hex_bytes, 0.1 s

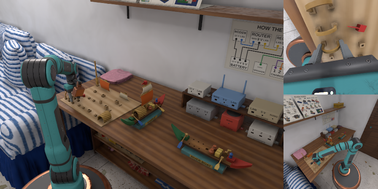R -472 789 1386, 0 100 0, 69 0 73, 49. Base. Camera 1609, 0 48 88, 100 1 0

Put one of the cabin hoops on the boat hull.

7FA806794800800800A4F800800800
